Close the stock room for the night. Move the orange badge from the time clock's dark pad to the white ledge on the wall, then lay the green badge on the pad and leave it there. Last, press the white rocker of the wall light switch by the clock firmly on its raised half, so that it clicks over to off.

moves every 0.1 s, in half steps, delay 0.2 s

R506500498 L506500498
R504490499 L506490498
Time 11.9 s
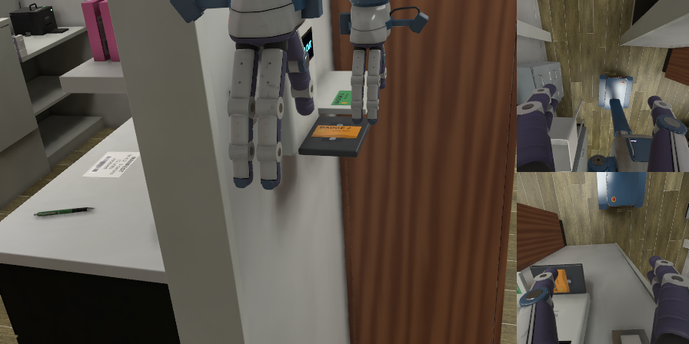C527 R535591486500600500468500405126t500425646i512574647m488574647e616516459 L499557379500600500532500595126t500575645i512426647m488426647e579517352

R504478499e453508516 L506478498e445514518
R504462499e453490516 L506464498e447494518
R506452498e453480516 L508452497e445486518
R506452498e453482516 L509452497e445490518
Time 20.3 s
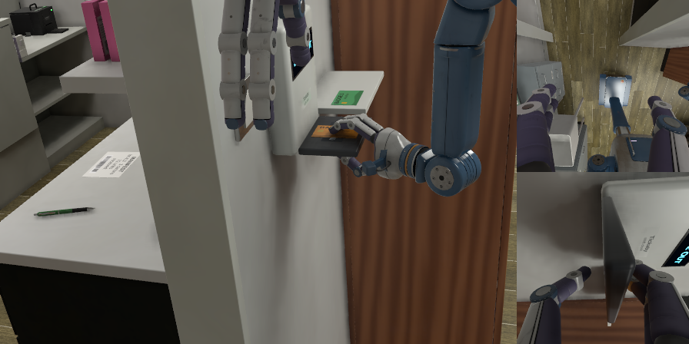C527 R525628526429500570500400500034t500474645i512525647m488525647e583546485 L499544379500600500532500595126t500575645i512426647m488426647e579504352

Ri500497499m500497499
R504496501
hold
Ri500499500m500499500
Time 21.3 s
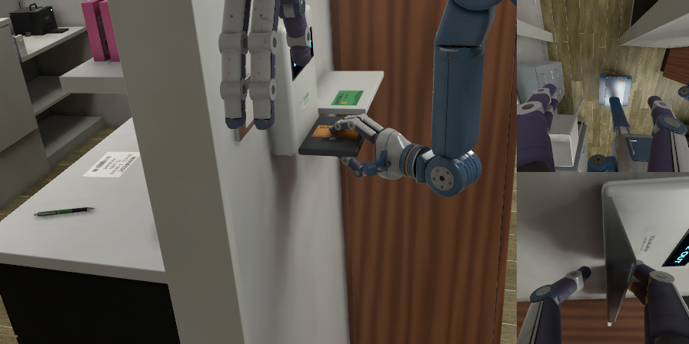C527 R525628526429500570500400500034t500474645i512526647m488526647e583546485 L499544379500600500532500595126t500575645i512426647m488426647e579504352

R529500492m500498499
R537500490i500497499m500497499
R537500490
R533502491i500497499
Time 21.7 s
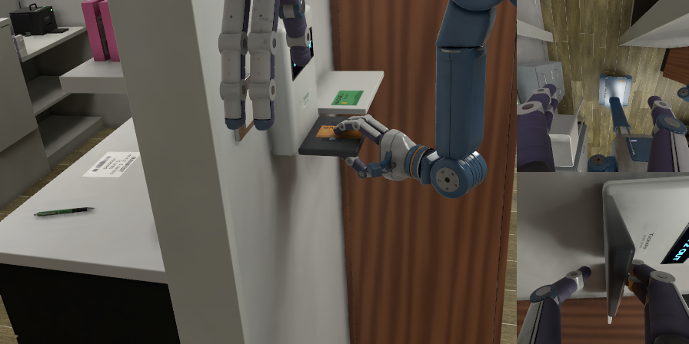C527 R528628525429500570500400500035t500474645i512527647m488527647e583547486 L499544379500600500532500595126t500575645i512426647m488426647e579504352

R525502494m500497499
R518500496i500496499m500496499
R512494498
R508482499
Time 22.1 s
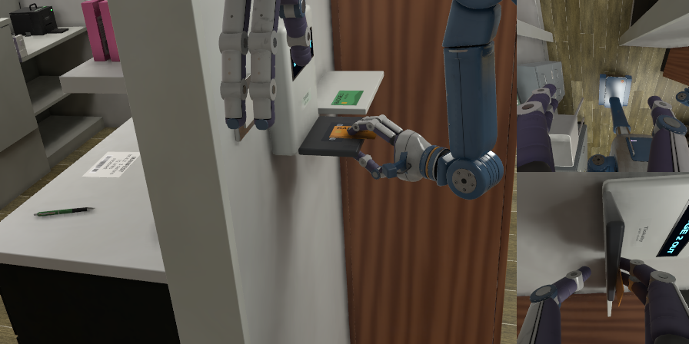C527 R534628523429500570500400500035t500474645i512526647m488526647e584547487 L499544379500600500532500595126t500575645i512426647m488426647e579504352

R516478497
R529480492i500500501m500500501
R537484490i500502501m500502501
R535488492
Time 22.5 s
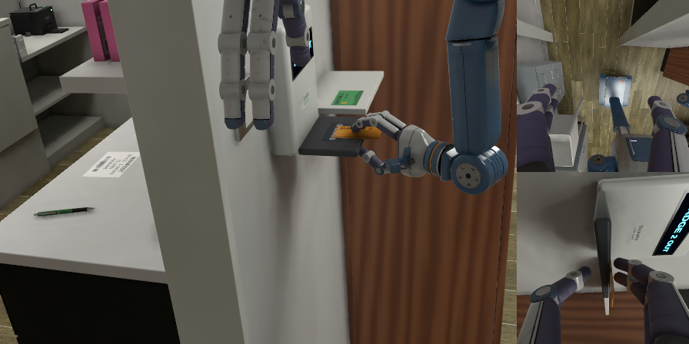C527 R535625522429500570500400500032t500474645i512523646m488523646e586544488 L499544379500600500532500595126t500575645i512426647m488426647e579504352

R523494494m500501500
hold
R504498501
hold
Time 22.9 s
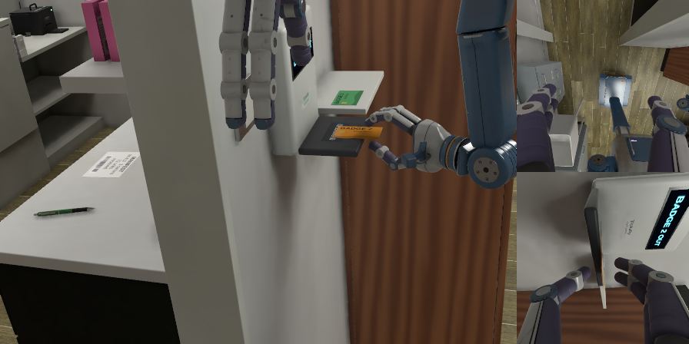C527 R541623521429500570500400500033t500474645i512525647m488525647e589542491 L499544379500600500532500595126t500575645i512426647m488426647e579504352

hold
hold
hold
R507498502
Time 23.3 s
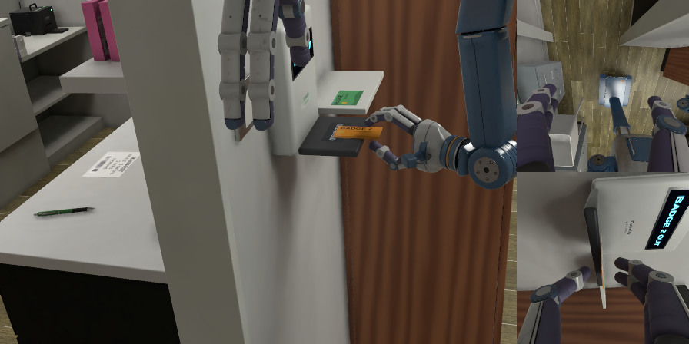C527 R541623521429500570500400500033t500474645i512525647m488525647e589542491 L499544379500600500532500595126t500575645i512426647m488426647e579504352

hold
hold
R504500501t500502500i500497500m500497500
R504500501501500502500t500505500i500495500m500495500
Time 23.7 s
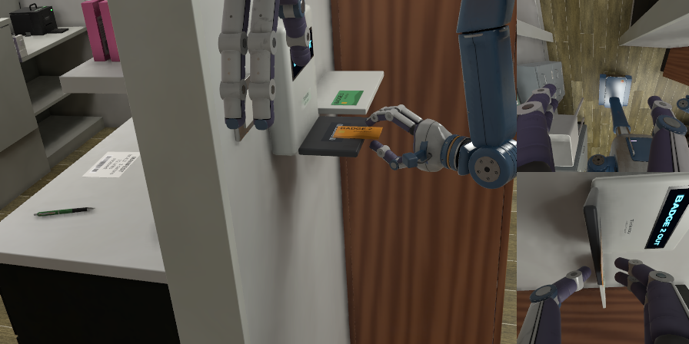C527 R541623521429500570500400500033t500474645i512525647m488525647e589542491 L499544379500600500532500595126t500575645i512426647m488426647e579504352

Rt500505500i500495500m500495500
Rt500505500i500495500m500495500
Rt500505500i500495500m500495500
Rt500505500i500495500m500495500
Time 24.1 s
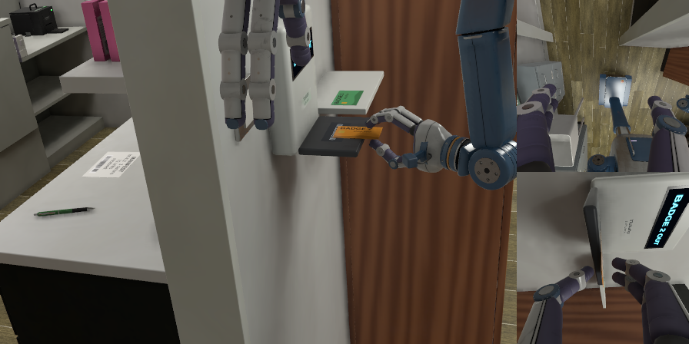C527 R541623521429500570501400500024t500479645i512520647m488520647e589543491 L499544379500600500532500595126t500575645i512426647m488426647e579504352

Rt500505500i500495500m500494500
Rt500505500i500495500m500494500
Rt500505500i500494500m500494500
Rt500505500i500494500m500494500
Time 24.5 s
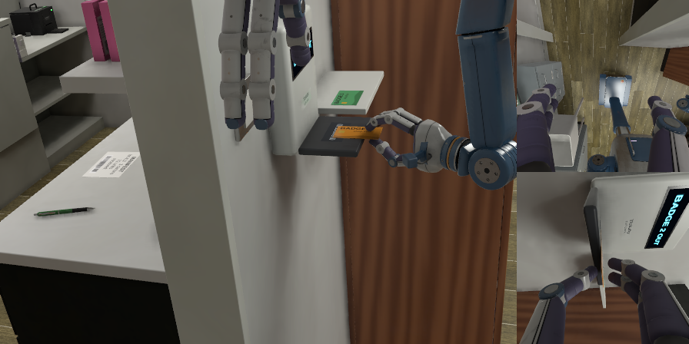C527 R541623521429500570501400500013t500485645i512515647m488514647e589543491 L499544379500600500532500595126t500575645i512426647m488426647e579504352

Rt500505500i500494500m500494500
Rt500505500i500494500m500494500
Rt500505500
R506496500t500504498i500497498m500496498
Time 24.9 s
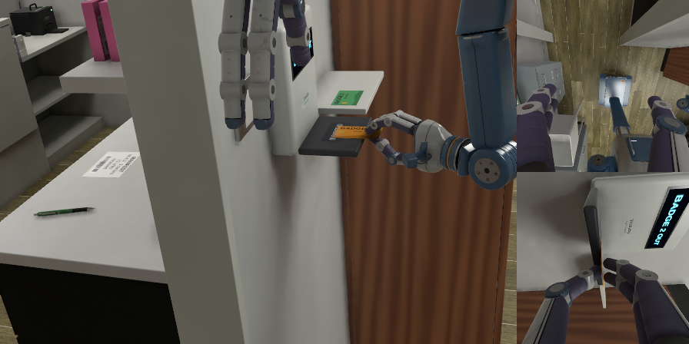C527 R541623521429500570500400500000t500491646i512508647m488507647e589543491 L499544379500600500532500595126t500575645i512426647m488426647e579504352

R504490501t500507496i500494497m500494497
R507482508t500510494i500492495m500491495
R515476539500504500500i500493496m500492496
R525474576500508500500t500510495i500492496m500492496
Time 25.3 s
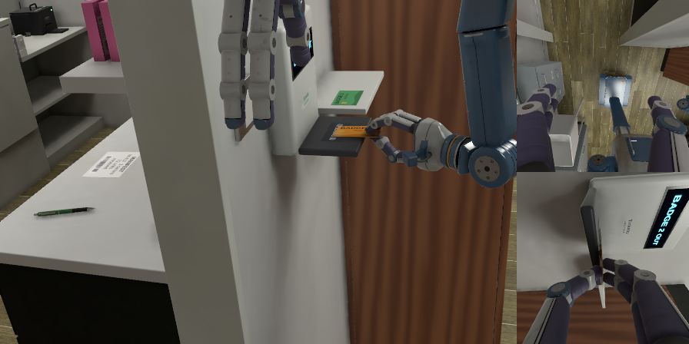C527 R541622521429500570500400500000t500492645i512506647m488506647e589542491 L499544379500600500532500595126t500575645i512426647m488426647e579504352

R533480599500510500500i500492497
R538490607500510500500t500510496
R538496607500510500500
R538496606502512499500
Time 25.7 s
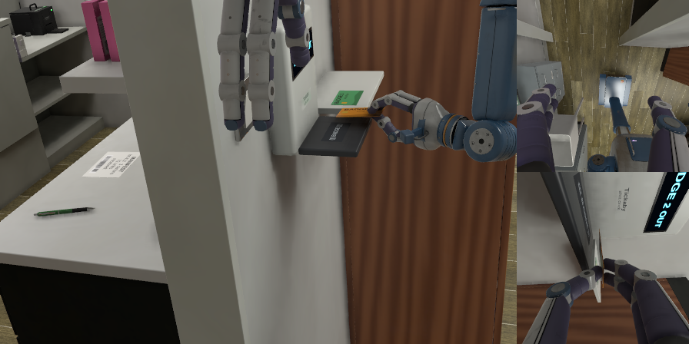C527 R545617536433500574501400500000t500493645i512506646m488505646e609541509 L499544379500600500532500595126t500575645i512426647m488426647e579504352

R538494606501512497500
R539494603499512498500
R541496604500514500500
R543498604500514500500
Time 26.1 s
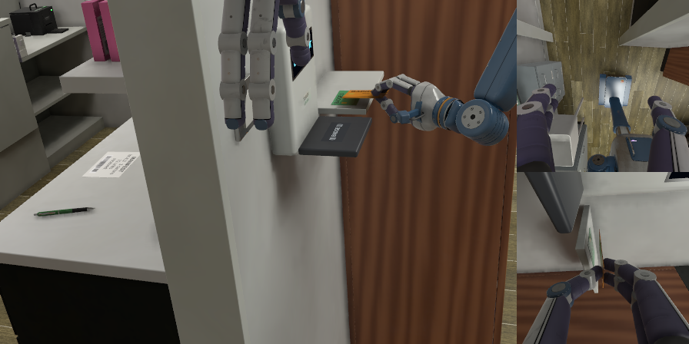C527 R550617558439499579500400499000t500493645i512506646m488505646e636552524 L499544379501600500532500595126t500575645i512426647m488426647e579504352

R541498602499512498500
R540500600499510498500
R535506579500506500500
R529512556500504500500
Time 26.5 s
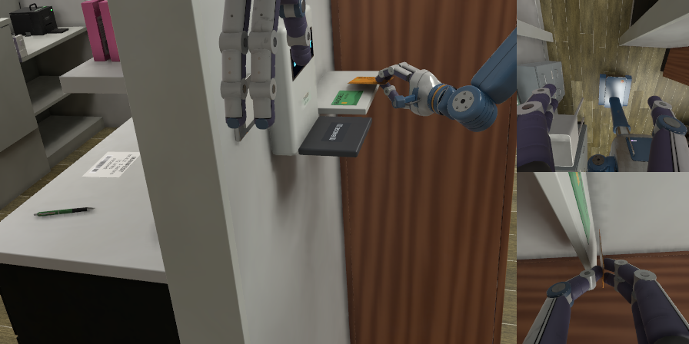C527 R556618580447499585500400499000t500493645i512506646m488505646e649560527 L499544379500600500532500595126t500575645i512426647m488426647e579504352

R520514529
R516510509
R513504500
hold
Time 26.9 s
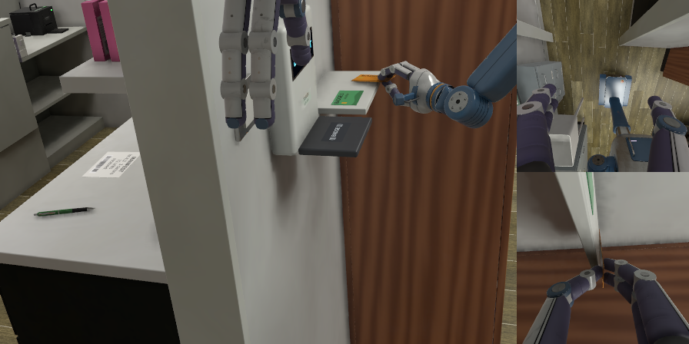C527 R558622590448499586501400499000t500493645i512506646m488505646e647561527 L499544379500600500532500595126t500575645i512426647m488426647e579504352

hold
R516492503499500498500
hold
hold
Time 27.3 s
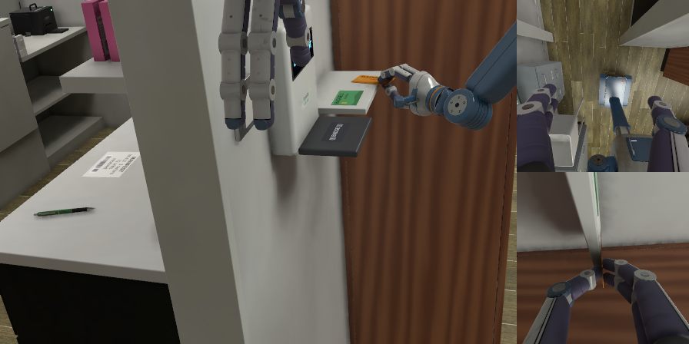C527 R558623590448499586501400499000t500493645i512506646m488506646e644561527 L499544379500600500532500595126t500575645i512426647m488426647e579504352

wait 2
R513494500
hold
R513492500
hold
